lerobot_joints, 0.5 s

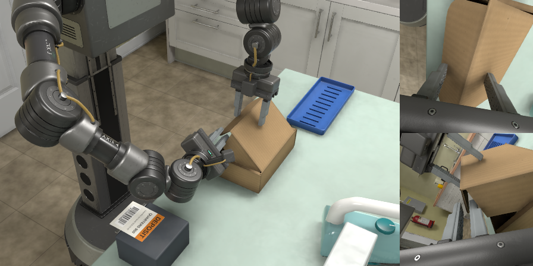R joints 78 41 -121 80 22 59 -61, 529 -136 129, -19 97 -12, 71 5 -71, 12. L joints 101 -3 -108 76 -66 17 86, 549 -36 139, 0 -14 -99, 100 7 -1, 60. Torso joints 782. Base. Camera 1031 -893 863, -47 62 -62, 80 60 0
{"right_j1.pos": 78.0, "right_j2.pos": 40.7, "right_j3.pos": -121.3, "right_j4.pos": 80.1, "right_j5.pos": 21.9, "right_j6.pos": 58.6, "right_j7.pos": -61.5, "right_grip.pos": 11, "left_j1.pos": 101.2, "left_j2.pos": -3.0, "left_j3.pos": -108.0, "left_j4.pos": 76.0, "left_j5.pos": -66.5, "left_j6.pos": 16.8, "left_j7.pos": 85.6, "left_grip.pos": 55, "t1.pos": 782.1, "forward.pos": 0.0, "left.pos": 0.0, "turn_left.pos": 0.0}

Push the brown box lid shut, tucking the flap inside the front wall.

{"right_j1.pos": 81.1, "right_j2.pos": 45.4, "right_j3.pos": -120.8, "right_j4.pos": 81.0, "right_j5.pos": 20.8, "right_j6.pos": 62.9, "right_j7.pos": -59.9, "right_grip.pos": 11, "left_j1.pos": 101.3, "left_j2.pos": -2.1, "left_j3.pos": -107.9, "left_j4.pos": 81.4, "left_j5.pos": -65.2, "left_j6.pos": 8.8, "left_j7.pos": 89.0, "left_grip.pos": 51, "t1.pos": 781.9, "forward.pos": -0.1, "left.pos": 0.0, "turn_left.pos": 0.0}
